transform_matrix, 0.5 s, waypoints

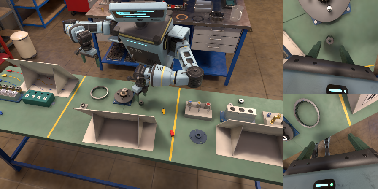R 387 -258 176, 1 0 -100, 0 -100 0, 110. L 429 161 67, -1 -1 -100, -97 26 1, 60. Base. Camera 1221 633 1055, -60 -35 -72, -48 88 -3
right matrix: 1.000 0.000 0.008 0.387 0.000 -1.000 0.004 -0.258 0.008 -0.004 -1.000 0.176; gripper: 0.110
left matrix: -0.260 -0.965 -0.010 0.429 -0.965 0.260 -0.006 0.161 0.008 0.008 -1.000 0.067; gripper: 0.060
base: 0.000 0.000 0.000

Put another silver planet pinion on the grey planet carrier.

right matrix: 1.000 0.000 0.008 0.387 0.000 -1.000 0.003 -0.258 0.008 -0.003 -1.000 0.176
left matrix: -0.302 -0.953 -0.003 0.431 -0.953 0.302 0.000 0.159 0.001 0.003 -1.000 0.015
